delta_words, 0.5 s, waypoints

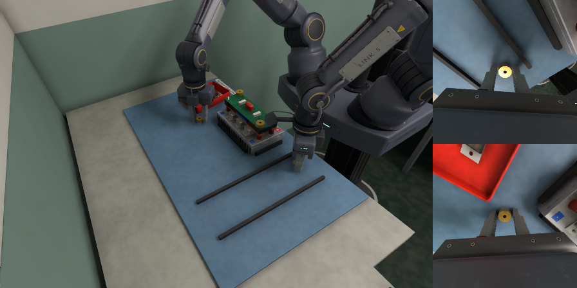R -91 528 705, 0 100 0, 96 0 -27, 31. L 192 528 480, 0 100 0, 27 0 96, 31. Base. Camera 551, -4 68 73, 100 6 0

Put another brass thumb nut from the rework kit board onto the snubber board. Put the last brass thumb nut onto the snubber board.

R right 0 close 31 L away 1 close 31 B500500500
